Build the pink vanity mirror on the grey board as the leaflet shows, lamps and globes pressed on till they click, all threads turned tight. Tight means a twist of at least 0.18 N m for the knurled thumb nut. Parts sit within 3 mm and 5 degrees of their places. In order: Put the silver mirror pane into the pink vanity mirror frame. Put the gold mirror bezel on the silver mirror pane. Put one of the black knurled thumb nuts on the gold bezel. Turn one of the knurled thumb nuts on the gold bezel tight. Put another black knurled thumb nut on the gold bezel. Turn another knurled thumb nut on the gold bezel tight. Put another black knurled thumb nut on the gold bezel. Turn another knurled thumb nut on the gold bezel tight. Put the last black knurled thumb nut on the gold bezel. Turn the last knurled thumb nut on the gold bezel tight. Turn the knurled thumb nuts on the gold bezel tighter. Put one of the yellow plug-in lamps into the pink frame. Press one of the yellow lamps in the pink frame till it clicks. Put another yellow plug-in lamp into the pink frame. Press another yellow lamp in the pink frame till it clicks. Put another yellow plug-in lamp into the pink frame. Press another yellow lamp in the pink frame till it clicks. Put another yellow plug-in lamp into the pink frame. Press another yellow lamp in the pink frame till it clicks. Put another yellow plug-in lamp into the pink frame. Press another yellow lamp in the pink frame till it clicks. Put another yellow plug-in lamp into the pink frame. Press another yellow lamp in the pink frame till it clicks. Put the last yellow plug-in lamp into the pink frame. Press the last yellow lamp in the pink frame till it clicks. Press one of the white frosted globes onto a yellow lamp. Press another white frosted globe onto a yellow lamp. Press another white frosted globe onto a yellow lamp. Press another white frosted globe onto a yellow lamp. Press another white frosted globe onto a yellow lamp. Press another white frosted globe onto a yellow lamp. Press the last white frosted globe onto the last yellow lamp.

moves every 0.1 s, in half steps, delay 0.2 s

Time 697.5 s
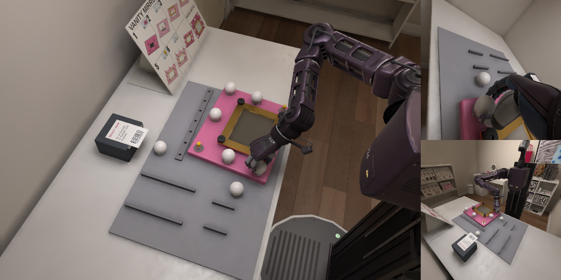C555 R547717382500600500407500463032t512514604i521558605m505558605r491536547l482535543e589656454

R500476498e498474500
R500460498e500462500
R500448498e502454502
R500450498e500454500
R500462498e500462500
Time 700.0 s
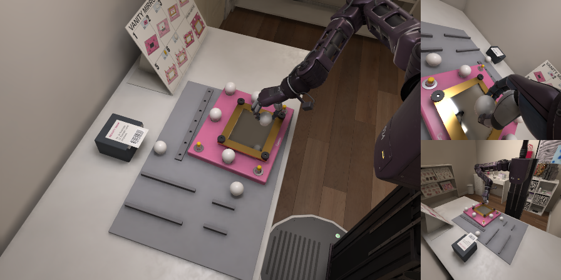C555 R553698417500600500400500509032t513514604i520558605m505558605r491536547l482535543e615631464

R564530573500536500500
R566532569502536500500
R565530567502534500500
R551524554500526500500t501527493
R536518537500518498500
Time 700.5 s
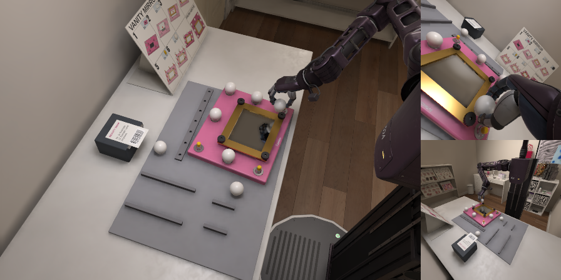C555 R569706438500600500409500541032t513514604i520558605m505558605r491536547l482535543e636629465

R519508518500510498500
hold
hold
R498500498
hold
hold
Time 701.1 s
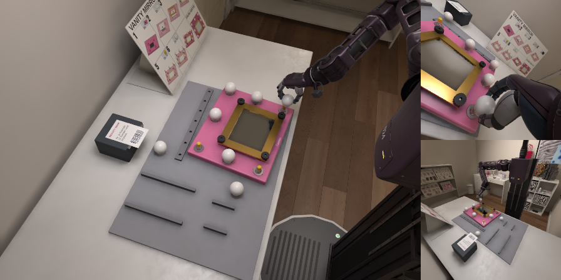C555 R576709445500600500414500551032t512514604i520558605m505558605r491536547l482535543e643627464

R498516500
R496532501
R496538501
R496534499
R498528500
R500524498
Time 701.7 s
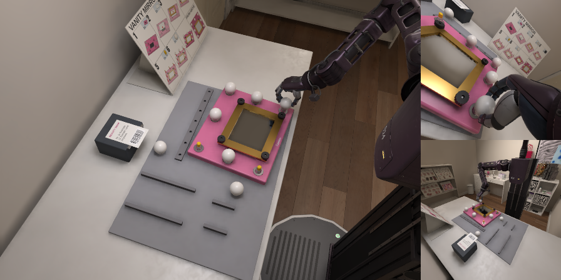C555 R575714445501600500414501551032t512514604i520558605m505558605r491536547l482535543e640630464

R500522498e486506501
R500528498t502531491i499485496m500487495
R500528498t504534489i498483495m500486495
R500522498t505537487i498482494m500485494
R500504498m500485495
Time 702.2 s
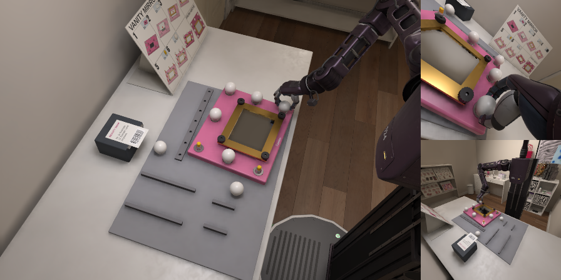C555 R575718445499600501414499551032t511513604i520557605m505557604r491536547l482535543e637631464

R500490498
R500488498
Rt504533489i497484495m499485494
Rt504535489i497483495
Rt504537487i497482494m499484493
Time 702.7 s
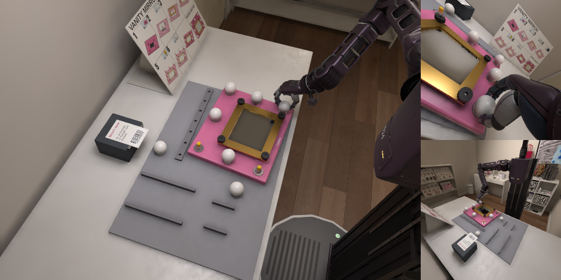C555 R575718446501600500414501551031t512514604i521557605m506557605r491536547l482535543e638631464

Rt503528492i498486496m499487495
R498494498t501510499i500495499m500495499
R498496498t500499500i500501500m500501500
R500498498t500497500i500503500m501503500
R501494496t500496499i500505500m500505500
R501474496t501490499i500515499m500515500r500498502l500500502
R496456491t501493500i500512500m500514500r500499503l500499503
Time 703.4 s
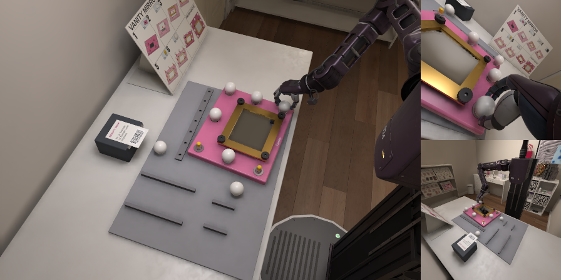C555 R575717446500600500414500551037t511511604i520560606m505560605r491536547l482535543e638631464

R479464461500492500500t501497500m500509500r500498506l501498505
R459482425500486498500r500500504l500499503
R445496404500482498500t501502500r500500502l500500503e414536500
R441502400500482500500r500500502l500500501e401540494
R443504400500480500500l501499502e399540485
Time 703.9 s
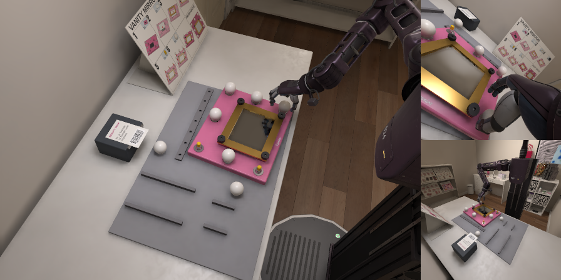C555 R569710435501600500411501545056t512505604i520573605m505573605r492534552l482533547e635631465

R445506400500480500500e399542475
R444506398500482500500r500500502l500500501e398542467
R444506398500482502500e402540459
R444504398500480502500e405534452
R444504398500480500500e407528444
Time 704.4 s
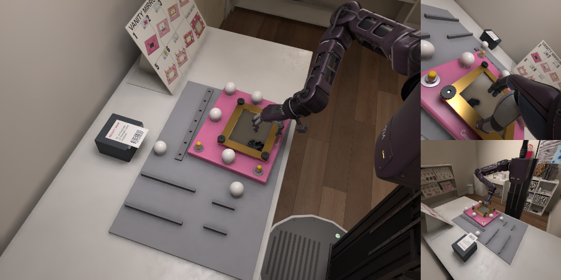C555 R554712409501600500404501529055t513506604i520573605m505573605r492534555l482533550e607642460

R445504400500482500500e414524439
R445504400500482500500e419522432
R445504400500480500500e427518432
R447504403500482502500e434514429
R458502421500486502500e450508442
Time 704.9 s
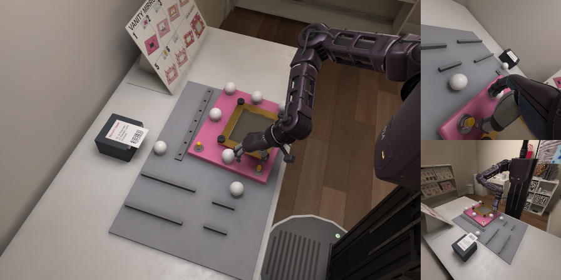C555 R539713382501600501401501512055t513506604i520573605m505573605r492534555l482533550e583650444

R470502442500488500500
R483500468
hold
hold
hold
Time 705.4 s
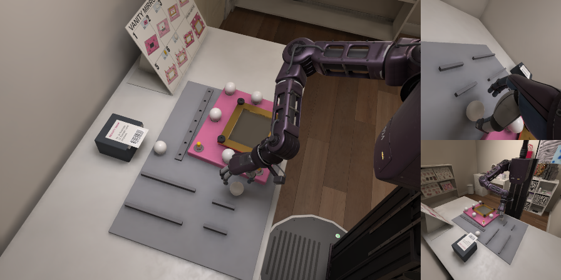C555 R530714367501600501400501502055t513506604i520573605m505573605r492534555l482533550e571652430

hold
R501520496
R501542496
R501550496
R500544498
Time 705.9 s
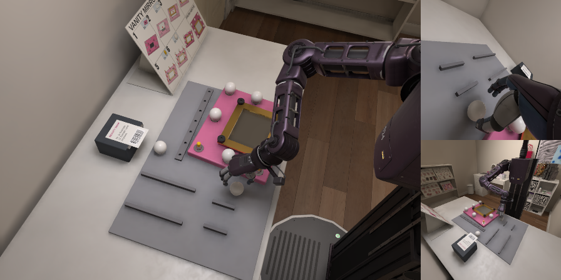C555 R530717367501600501400501502055t513506604i520573605m505573605r492534555l482533550e571653430

R500526498
hold
hold
Rt500506500i500495500m500495500
hold
Rt500506500m500495500
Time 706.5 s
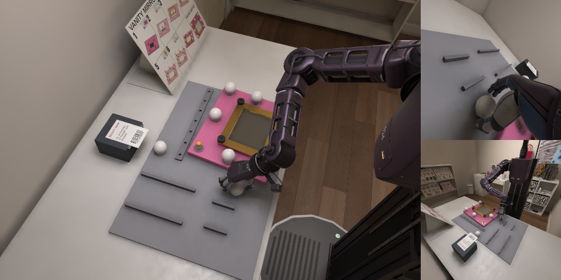C555 R530724367500600501400500502055t513506604i520573605m505573605r492534555l482533550e573658428

Rt500505500i500495500m500495500
Rt500504500i500495500m500495500
Rt500504500i500495500m500495500
Rt500504500i500494500m500495500
Rt499500500i500494500m500495500
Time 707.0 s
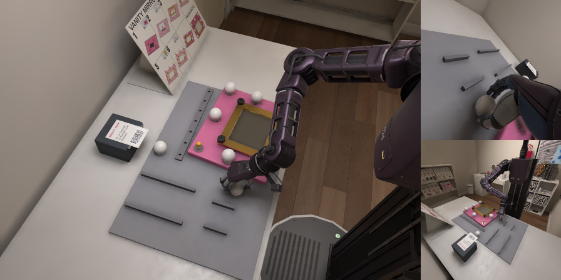C555 R530724367500600501400500502040t513513604i520565606m505565605r492534555l482533550e573658428

Rt500499500i500497500m500501500
Rt501513498i499495499m500495498r500500499
Rt503528493i498490497m500490496r500500497l501500498
Rt504537487i498484495m499484494
Rt503534488i498483495m499484494
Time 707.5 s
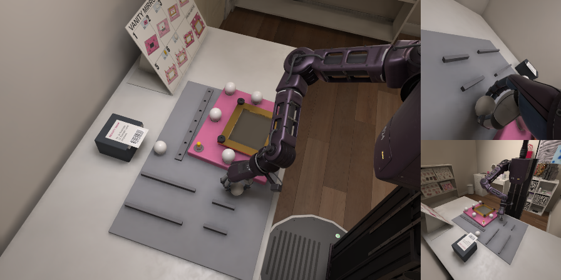C555 R530724367500600501400500502035t513513604i520561606m505562605r492534555l482533550e573658428

Rt503534487i498481494m499482493r500500498l501500498
Rr500500498
Rm500482494r500500498l500500498
hold
R500496498r500500498l500500498e496492501
R502478500e495482507
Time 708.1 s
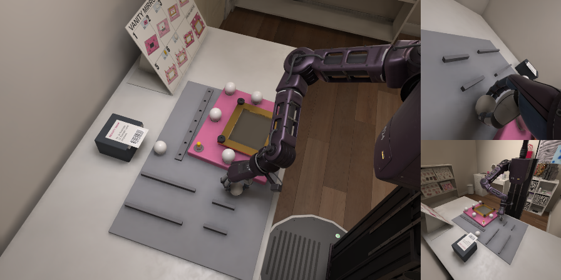C555 R530724367500600501400500502032t513517604i520561605m505561605r492534551l483533546e573658428

R507458503500496500500e497474518
R527446521500488500500r500501498l500501499e510464543
R548440539500480500500e528454568
R565450553500474500500e546452580
R569466556500472500500e559456578
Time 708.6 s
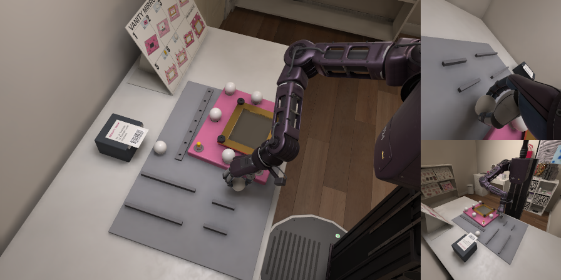C555 R532717369500600501400500498032t513517604i520561605m505561605r492534549l482533544e573653432

R558482547500476500500
R543494532500482498500
R521500516
hold
R500500498
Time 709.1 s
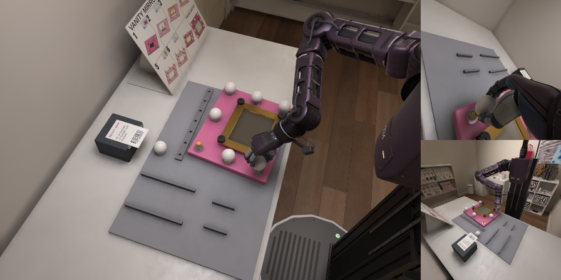C555 R547709381500600500403500477032t513517604i520561605m505561605r492535548l482534544e586644449

hold
R502502498
R500516498
R500532498
R499536496
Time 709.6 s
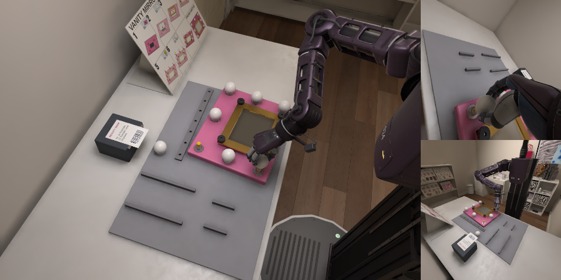C555 R548709382500600500403500476032t513517604i520561605m505561605r492535548l482534544e587643450

R501534496
R500528498
R500526498
R500524498e497510493
R502528498
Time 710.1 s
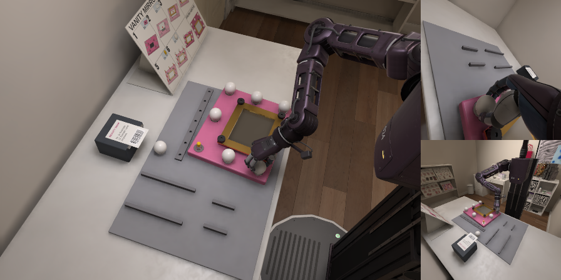C555 R548717382500600500403500476032t513516604i519560605m505561605r492535548l482534544e588648449

R502526500
R502522500
R502508500
R502492500
R502492500
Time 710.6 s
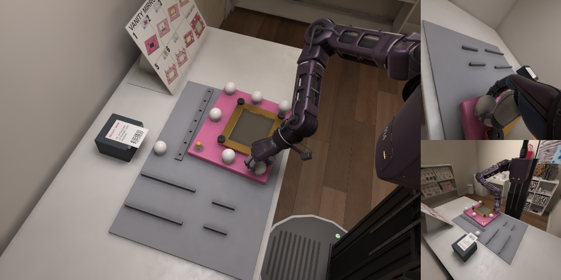C555 R548718382499600500403499476032t512516604i519560605m505560604r492535548l482534544e588649448

R502494498
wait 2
R500496498t501518496i499490498m500491497
R500498498t500499500i500499500m500499500
Rt500498500i500502500m500502500
R502496498t500496500i500504500m500504500
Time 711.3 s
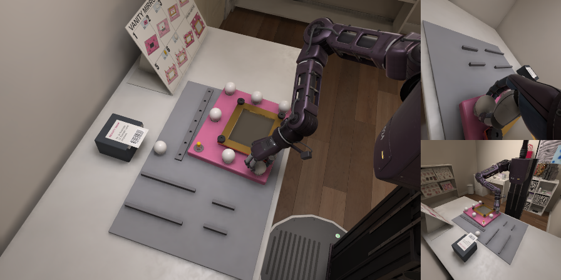C555 R548718382500600500403500476032t513516604i520560605m506561605r492535548l482534544e588648448

R502476498t500491500i500510500m500510500r500500502l500500501
R494456499t500490500i500512500m500512500r500499503l500499503
R464450508502506500500t500494500i500508500m500507500e481460505
R430452517502510500500i500503500r500499505l501498503e470452498
R409460522500512500500t500501500l501499502e467454492
